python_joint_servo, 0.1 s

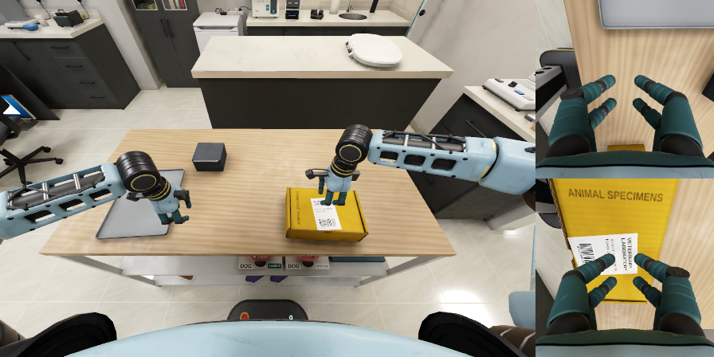R joints 95 51 -109 111 87 -75 59, 441 -193 128, 1 0 -100, 100 0 1, 24, tips 19 -20 131, 19 20 131, -19 20 131, -19 -20 131. L joints 66 73 -82 125 71 -78 -125, 397 271 110, 10 0 -100, 99 4 10, 24, tips 19 20 131, 19 -20 131, -19 -20 131, -19 20 131. Torso joints 753. Base. Head 0 52. Camera 129 0 625, 61 0 -79, 0 -100 0
right.servo_j([1.662, 0.892, -1.900, 1.933, 1.527, -1.302, 1.036])
right.gripper.move(0.024)
right.move_thumb(0.019, -0.020, 0.131)
right.move_index(0.019, 0.020, 0.131)
right.move_middle(-0.019, 0.020, 0.131)
right.move_ring(-0.019, -0.020, 0.131)
left.servo_j([1.157, 1.283, -1.438, 2.182, 1.243, -1.362, -2.177])
left.gripper.move(0.024)
left.move_thumb(0.019, 0.020, 0.131)
left.move_index(0.019, -0.020, 0.131)
left.move_middle(-0.019, -0.020, 0.131)
left.move_ring(-0.019, 0.020, 0.131)
torso.move(0.753)
base.move(0.000, 0.000, 0.000)
head.move(-0.002, 0.909)

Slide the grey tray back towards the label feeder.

right.servo_j([1.662, 0.890, -1.900, 1.932, 1.526, -1.302, 1.037])
right.move_index(0.019, 0.020, 0.132)
left.servo_j([1.083, 1.516, -1.463, 2.197, 1.218, -1.190, -2.329])
left.gripper.move(0.023)
left.move_index(0.019, -0.020, 0.132)
